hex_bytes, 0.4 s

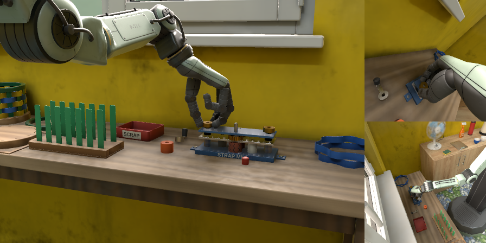R 62 227 967, 0 100 0, 99 0 13, 17, tips 20 38 148, 31 73 150, 8 74 149, -13 49 77. Camera 304, 0 23 97, 100 0 0

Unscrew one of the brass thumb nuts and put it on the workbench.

7FB8037FA8097F13A5FD38028257E77F97DE7F68067EE7FE8008077CF
